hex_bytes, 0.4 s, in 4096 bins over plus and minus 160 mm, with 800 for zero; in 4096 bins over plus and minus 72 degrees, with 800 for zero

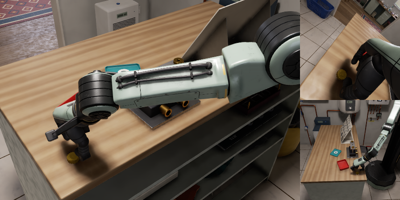R -176 588 552, 0 100 0, -60 0 80, 27, tips 22 25 129, 22 88 131, 8 53 89, -13 48 80. Camera 628, 1 62 79, 100 -2 0

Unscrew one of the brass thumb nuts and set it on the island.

8037FF7B3800800800C39800800800800800800800800800800800800
